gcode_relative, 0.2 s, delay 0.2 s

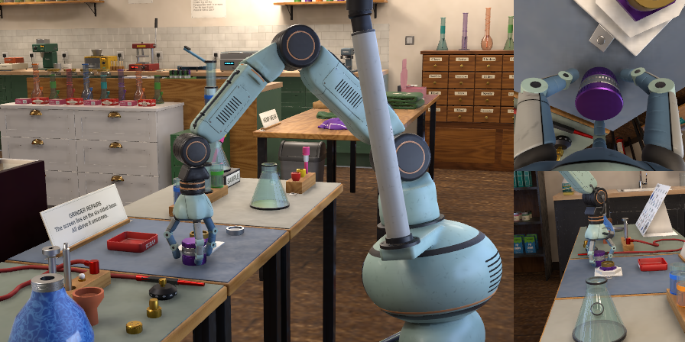R 333 366 20, 0 1 -100, -95 -32 0, 68, tips 0 -42 146, 36 21 146, -36 21 146. Base. Camera -682 1743 539, 51 -84 -18, -86 -52 -1

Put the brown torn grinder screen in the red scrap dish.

G91 G1 X0.0 Y-0.1 Z23.3 A0.0 B0.0 C0.0 S67.9
